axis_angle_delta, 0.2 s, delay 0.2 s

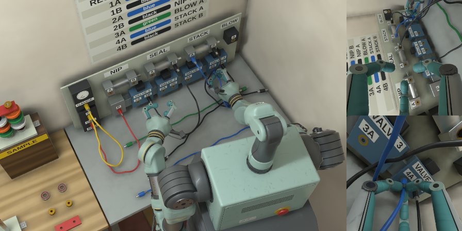R 682 -135 71, 98 21 -6, 22 -92 32, 5, tips 0 -13 133, 9 6 133, -8 4 133. L 472 149 250, 88 -40 -26, -36 -20 -91, 42, tips 0 29 133, 25 -15 133, -25 -14 133. Base. Camera -439 353 1761, 49 -13 -86, -26 -96 -1

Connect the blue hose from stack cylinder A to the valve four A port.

right position: 1.9 0.4 0.6; rotation: 0.24 -0.87 -0.44 0.4; gripper: 0.7; thumb: 0.0 1.7 -1.3; index: -2.2 -1.3 -2.1; middle: 2.1 -1.2 -2.1
left position: 0.1 0.0 -0.1; rotation: -0.29 0.96 -0.03 0.1; thumb: 0.0 0.0 0.0; index: 0.0 0.0 0.0; middle: 0.0 0.0 0.0
